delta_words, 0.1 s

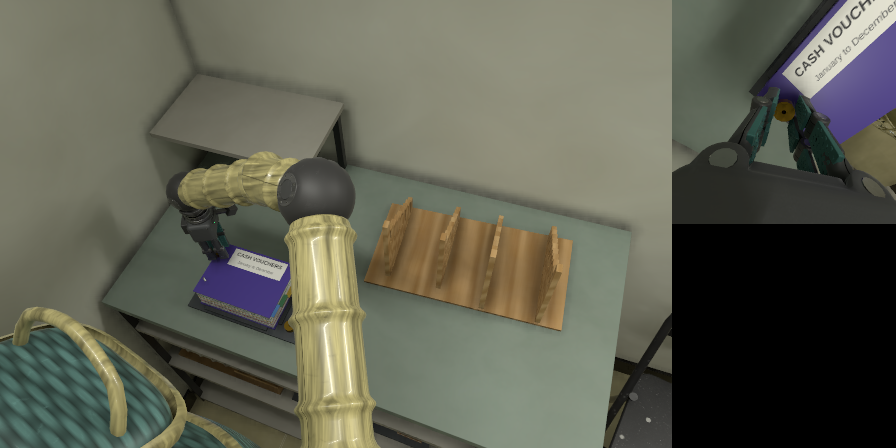R -421 1105 755, 1 100 1, 7 1 -100, 24. Base. Camera 1213, -9 80 59, 99 11 0

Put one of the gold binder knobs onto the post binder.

R right 0 open 14 B500500500
